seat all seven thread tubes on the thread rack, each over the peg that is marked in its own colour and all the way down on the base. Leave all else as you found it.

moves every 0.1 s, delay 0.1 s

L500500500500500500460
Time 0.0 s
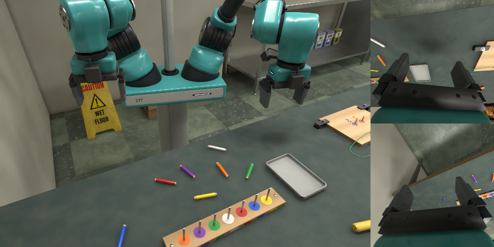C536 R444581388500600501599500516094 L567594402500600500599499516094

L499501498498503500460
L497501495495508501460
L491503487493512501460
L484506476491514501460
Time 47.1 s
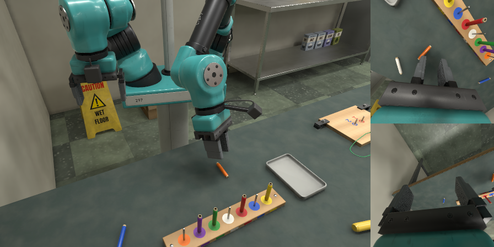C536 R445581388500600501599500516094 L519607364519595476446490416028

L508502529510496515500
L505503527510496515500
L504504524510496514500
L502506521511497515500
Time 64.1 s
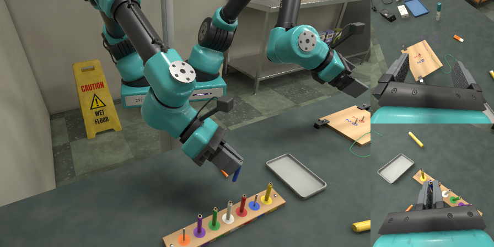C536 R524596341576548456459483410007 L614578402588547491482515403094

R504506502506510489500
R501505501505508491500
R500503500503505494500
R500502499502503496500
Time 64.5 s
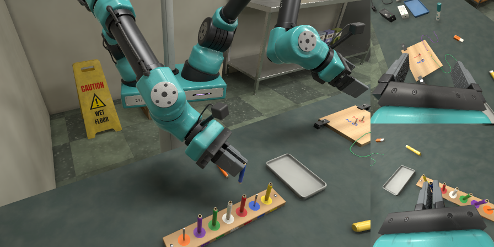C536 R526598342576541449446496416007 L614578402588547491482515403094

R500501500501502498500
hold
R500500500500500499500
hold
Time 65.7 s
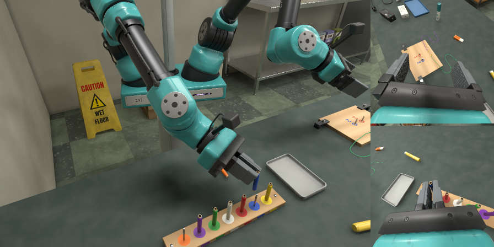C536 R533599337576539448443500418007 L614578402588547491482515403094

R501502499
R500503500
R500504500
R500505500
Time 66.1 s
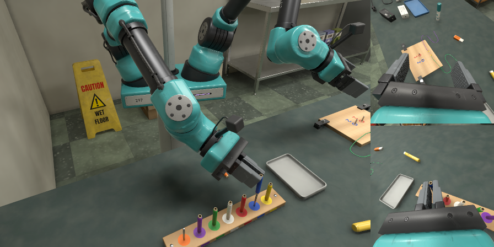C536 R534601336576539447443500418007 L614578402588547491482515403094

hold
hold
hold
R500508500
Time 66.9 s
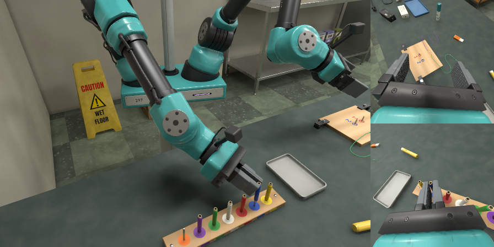C536 R534607336576539447443500418008 L614578402588547491482515403094

R500509500
hold
hold
R500502501500500501510
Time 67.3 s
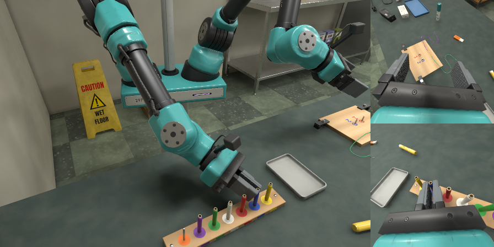C536 R534611336576538447443500418008 L614578403588547491482515403094

R500502501500500501507
R500500500
hold
hold
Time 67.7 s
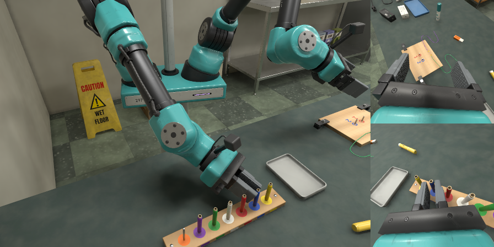C536 R534612336576539447443499418015 L614578402588547491482515403094

hold
R493494505
R486489509500499500500
R487491508497495504500
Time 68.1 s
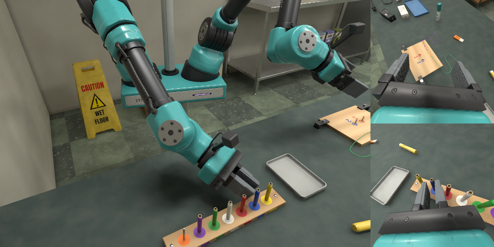C536 R531609339576539448443499418015 L614578402588547491482515403094

R492498507493490509500
R494500506491487510500
R494499506491487510500
R495499507491487511500
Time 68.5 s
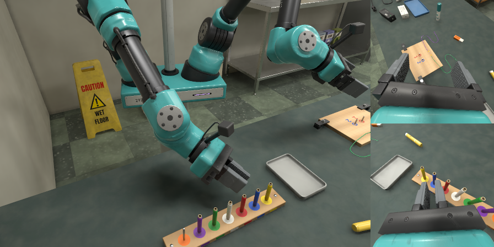C536 R528608342578544456460482410015 L614578402588547491482515403094

R495499508491487511513
R495499507492487511500
R496499508492487511500
R497499508491487510500
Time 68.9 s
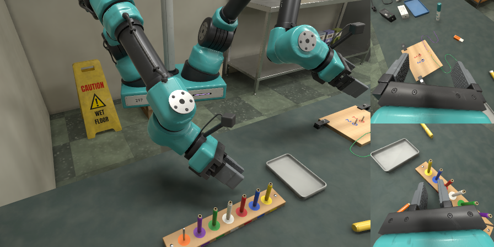C536 R526608345578553466484466408028 L614578403588547491482515403094

R496499508491488510500
R496499509491488511500
R497499509491487511500
R497499509491487511500
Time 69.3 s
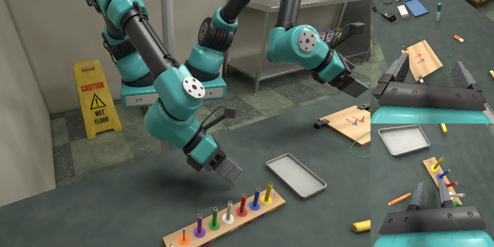C536 R524607349575560473505454411028 L614578402588547491482515403094

R497499509491487510500
R498499509491487510500
R498499508492488511500
R498499509491487511500
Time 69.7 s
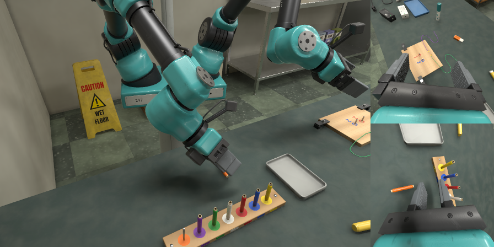C536 R523607353568570480533446423028 L614578403588547491482515403094

R498500509491487510500
R498500509491488510500
R498500509491488511500
R498500508491487511500
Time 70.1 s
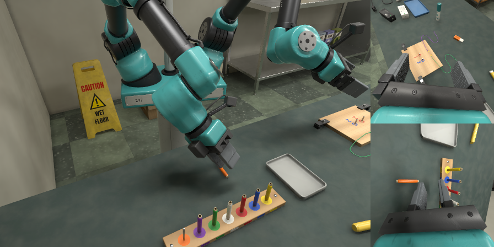C536 R522607356561577482553444437028 L614578403588547491482515403094

R499500508492487511500
R499500508491487511500
R499501508491487510500
R499501508491487510500
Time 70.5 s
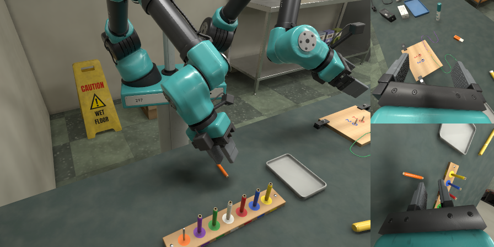C536 R522607360549585483575448460028 L614578403588547491482515403094

R499502507491488510500
R499502507491488510500
R499502507491487511500
R499502506491487511500
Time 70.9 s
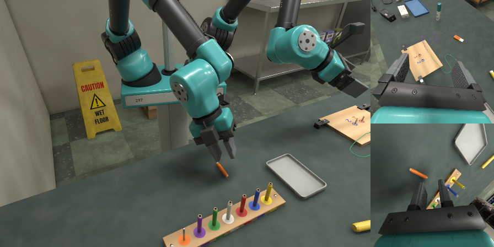C536 R522608363540590481588457479028 L614578403588547491482515403094

R500503505491487510500
R500504505491488510500
R499504504491488510500
R499504504491487510500
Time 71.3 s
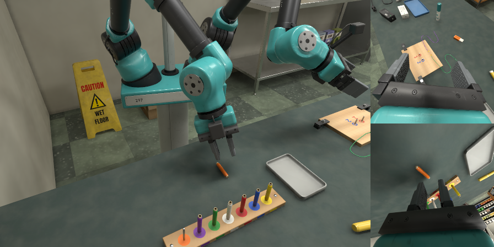C536 R522609366529593476596471502028 L614578403588547491482515403094

R499505503491487511500
R499506502491487510500
R499506502492487510500
R499506501493489509500
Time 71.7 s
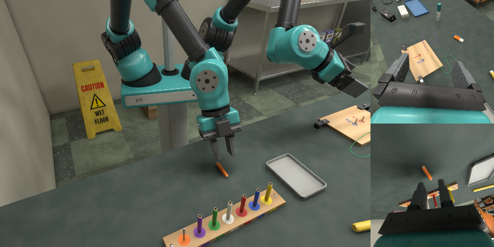C536 R521611367518593468596491527028 L614578402588547491482515403094

R500505500494492507500
R500503500496495504500
R500501500498497502500
hold
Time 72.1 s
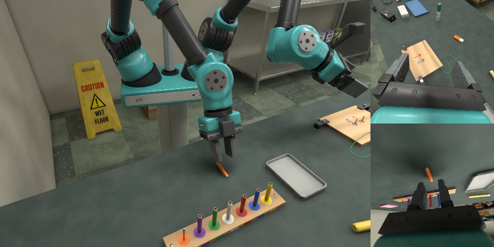C536 R521613367514592464593500535028 L614578403588547491482515403094

hold
hold
R497505502500499500500
R494511504
R495518503500499500500
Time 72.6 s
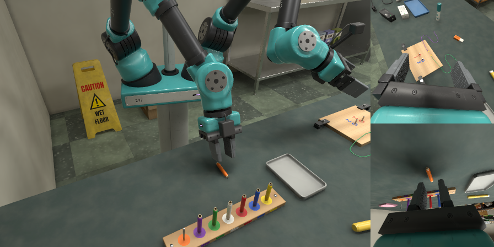C536 R520614368514592464593500537028 L614578403588547491482515403094

R499520501
R500516500
R500508500
hold
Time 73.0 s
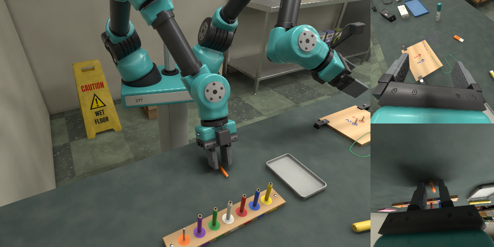C536 R519622368514592464593500537028 L614578403588547491482515403094

hold
R500501499500500500472
hold
hold
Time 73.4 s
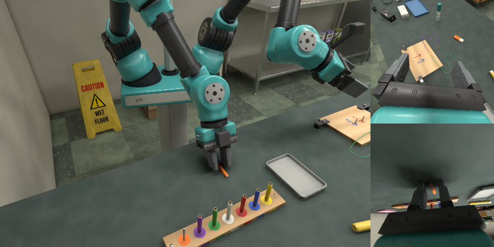C536 R519622368515592464593500538024 L614578403588547491482515403094

hold
R500501499 L500500500
hold
hold
L500500500
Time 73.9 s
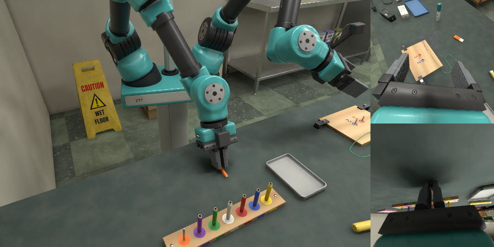C536 R519622368514592464593500537008 L614578403588547491482515403094

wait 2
R500495500
R500488500500501499500
R500484500503505496500
R500486499508510492500
R499486497509512491500
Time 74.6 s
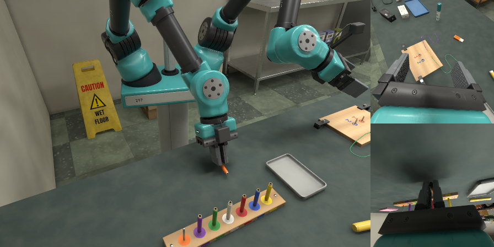C536 R519617368516592465594497534008 L614578403588547491482515403094

R497486495509513491500
R496487494510513491500
R496488493510512491500
R495488493509512491500
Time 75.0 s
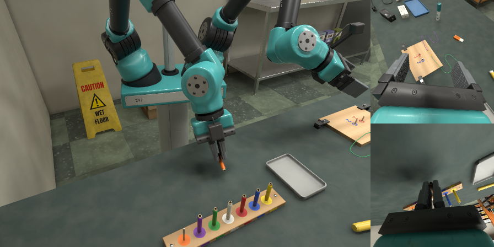C536 R518611366524593474597479514008 L614578403588547491482515403094

R494488491509513490500
R493488489510513490500
R492489488510512491500
R491489487509512491500
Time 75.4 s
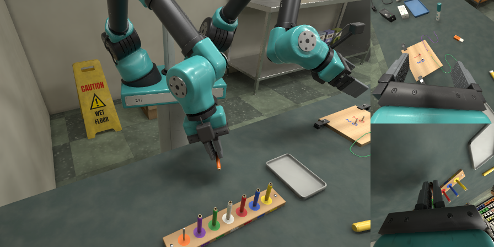C536 R515606362536592482592462489008 L614578403588547491482515403094

R491490487509512490500
R490491486509512490500
R489492485510512491500
R489492484510513491500
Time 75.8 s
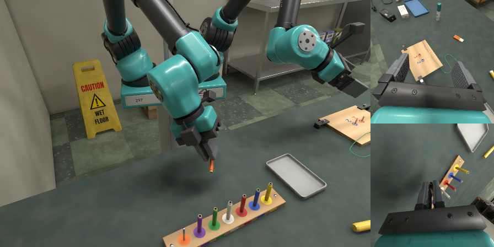C536 R511601356546588486581452467008 L614578403588547491482515403094

R489493484509513490500
R489493484509512490500
R488494484509512490500
R488494483509512490500
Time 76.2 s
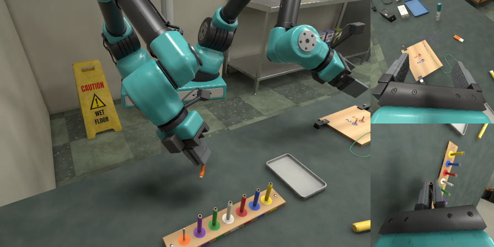C536 R506598350556582488567447448008 L614578403588547491482515403094

R488494483510512491500
R488495483510512491500
R488496483509513490500
R488497483509513490500
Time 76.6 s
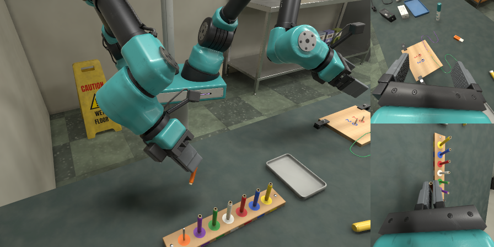C536 R501596343565575487547447430008 L614578403588547491482515403094

R489497484509512490500
R489498484509512490500
R489498485509513490500
R489499486509513491500
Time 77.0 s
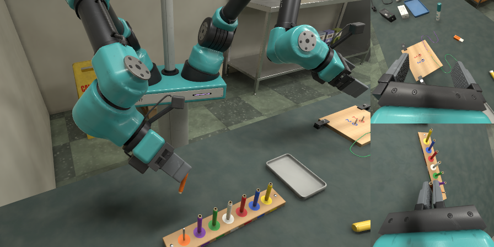C536 R495594336573566483524452416008 L614578403588547491482515403094

R490500486509512491500
R490501487509512490500
R491501488509513490500
R491501488509513490500
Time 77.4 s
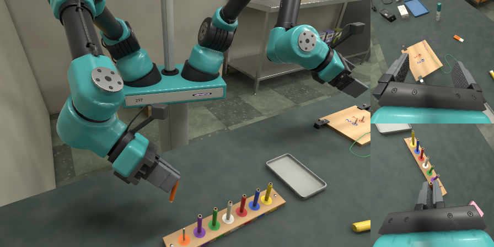C536 R490594330579557477500462407008 L614578403588547491482515403094

R493502489509512490500
R493503491509512490500
R494504492510512490500
R495505494510512491500
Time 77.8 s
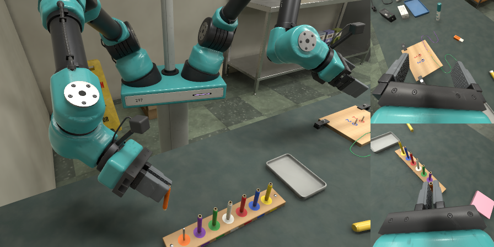C536 R487595325582548468477477406008 L614578403588547491482515403094

R495505495509512491500
R497504497507511492500
R498504498506509493500
R499503499504506495500
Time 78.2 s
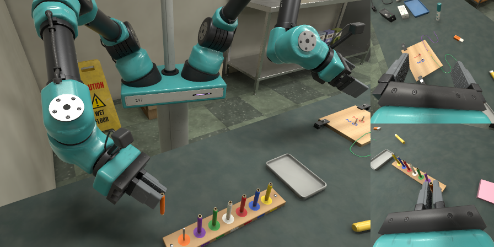C536 R485597323581541458457495410008 L614578403588547491482515403094

R499502499502503498500
R500501500501501499500
R500501500501501499500
hold
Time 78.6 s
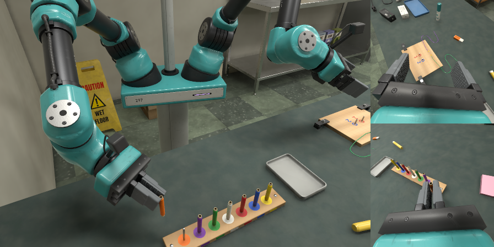C536 R485598323581539456453499412008 L614578403588547491482515403094

hold
hold
R513500495
R524500489
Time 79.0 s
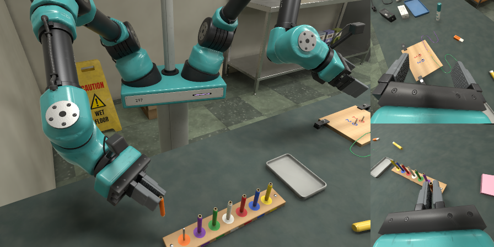C536 R485598322581539456452500412008 L614578403588547491482515403094

R524501489
R517502492
R510503495 L500500500
R505503498
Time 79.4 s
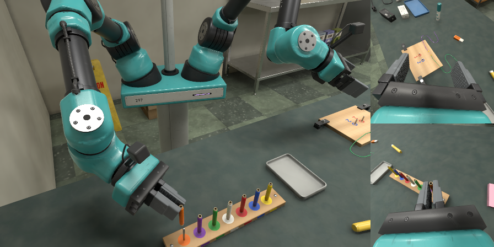C536 R494599317581539456452500412008 L614578403588547491482515403094

R502503499
R500504500
R499504500
R500504500
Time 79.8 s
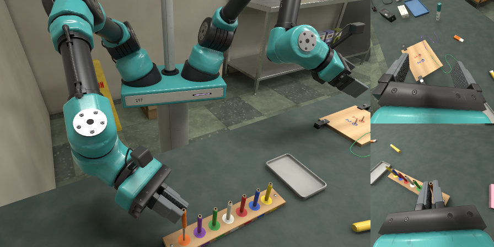C536 R495600317581538456452500412008 L614578403588547491482515403094

hold
hold
R500502500
R500499500
R499499500
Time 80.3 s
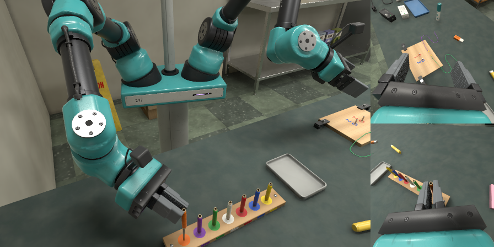C536 R495600317581538456452500412008 L614578403588547491482515403094

hold
R499502501
R500503501
R500503500
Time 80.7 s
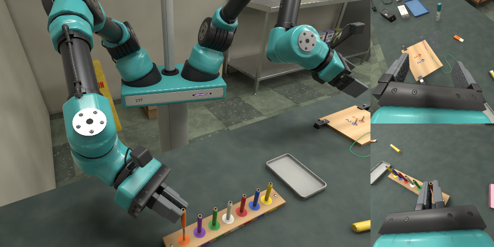C536 R495600317581539456452500412008 L614578403588547491482515403094

hold
hold
R500501500
R500499500
R500499499
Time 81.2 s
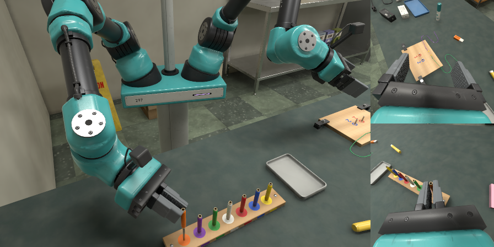C536 R495600317581539456452500412008 L614578403588547491482515403094

hold
R500502499
R500503500
R500503500
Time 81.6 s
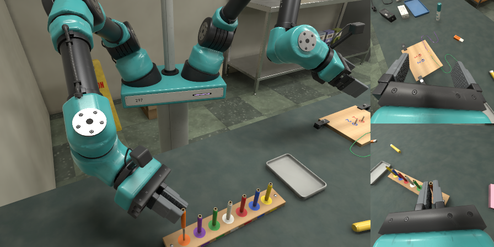C536 R495601317581539456452500412008 L614578403588547491482515403094

hold
hold
hold
R500509500
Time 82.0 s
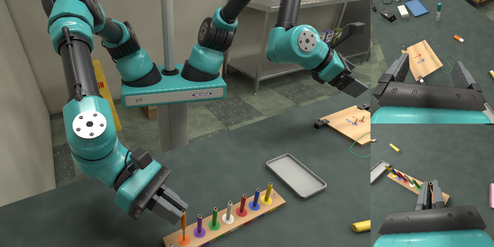C536 R495601317581539456452500412008 L614578403588547491482515403094

R500517500
R500520500
R500517500
R500512500
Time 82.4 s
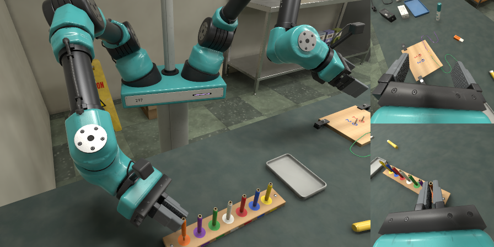C536 R495609317581539456452500412008 L614578403588547491482515403094

R500507500
R500504500
hold
hold
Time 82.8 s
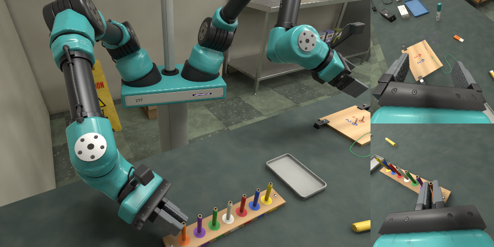C536 R495610317581538456452500412008 L614578403588547491482515403094

R500502500500500501510
R500502500500500501507
hold
hold
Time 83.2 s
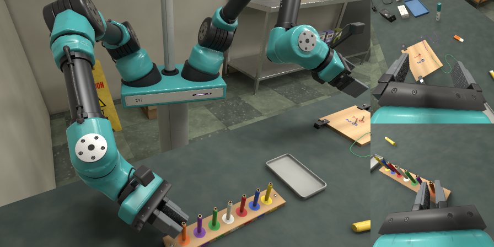C536 R494611317581539456452499412015 L614578403588547491482515403094

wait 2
R492494504
R484486508
R478476511
R475469512500500500540
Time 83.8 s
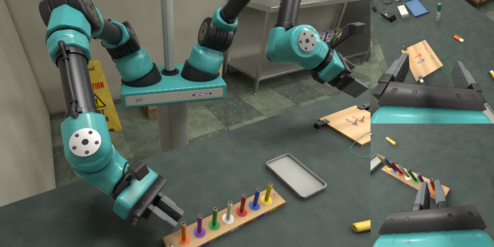C536 R491608319581539456452499412015 L614578403588547491482515403094

R472464513500500500540
R472463514501500500540
R477469511501499500540
R483477508500499500540
